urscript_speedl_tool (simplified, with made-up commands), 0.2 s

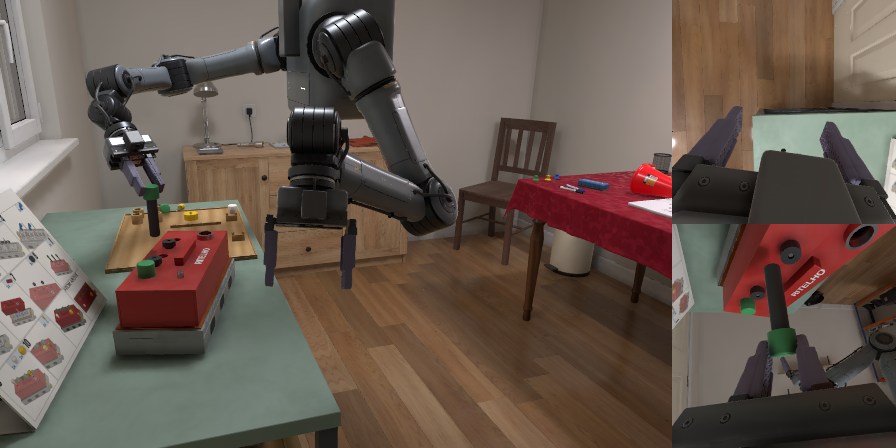R -379 247 1013, 54 63 -56, 72 0 70, 30. L -36 284 637, -3 90 -44, -99 -9 -12, 94. Base. Camera 511, 0 31 95, 100 -1 0

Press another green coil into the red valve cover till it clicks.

right: speedl(in_tool([-0.038, -0.024, 0.111, 0.11, -0.15, 0.09]), a=5)
right: rq_move(254)
left: speedl(in_tool([0.000, 0.000, 0.000, 0.00, 0.00, 0.00]), a=5)
left: rq_move(0)
set_base([0.000, 0.000, 0.00])
